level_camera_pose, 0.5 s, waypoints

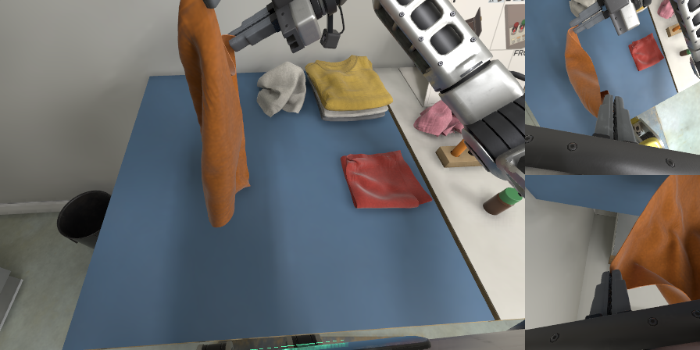R -40 213 414, -88 48 -5, 23 33 -92, 2. L -49 86 253, 31 92 22, 83 -15 -54, 2. Base. Head -5 55. Camera 546, 0 82 57, 100 0 0
R490553354412548495523533408002 L488521313531592522583485446002 B500500500 E500500

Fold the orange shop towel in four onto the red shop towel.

R493551355427568497545546423005 L492529308527594519573493432000
